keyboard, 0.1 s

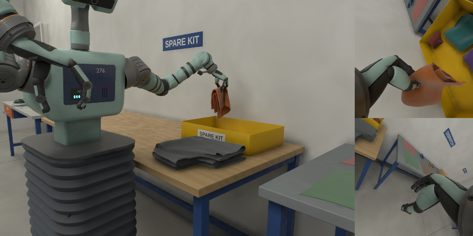R -196 47 443, 9 100 1, 99 -9 12, 47, tips 13 10 105, 18 69 105, 4 69 105. L 251 77 1453, 14 93 34, -90 -2 44, 1, tips 6 -26 104, 18 -37 104, 3 -42 107. Base. Camera 349, 0 16 99, 100 0 0

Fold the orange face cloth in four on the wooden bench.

R> x1 L> d4 r1 s13 k2 e1 x1
